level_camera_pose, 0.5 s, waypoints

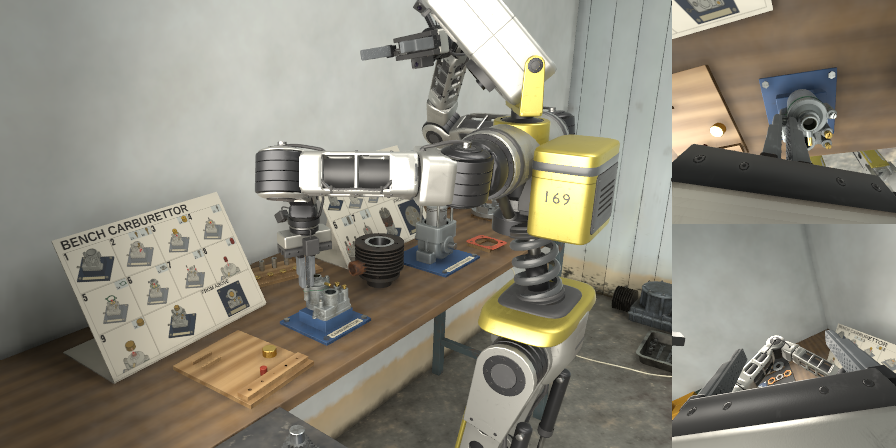R 96 60 1216, -80 7 -60, -59 15 80, 110. L -77 552 1217, 1 100 0, 90 0 44, 7. Base. Camera 1482, -1 33 95, 100 2 0
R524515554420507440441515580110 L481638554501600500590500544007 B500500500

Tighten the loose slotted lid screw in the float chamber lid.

L481638554500600500582500442000 B499500500
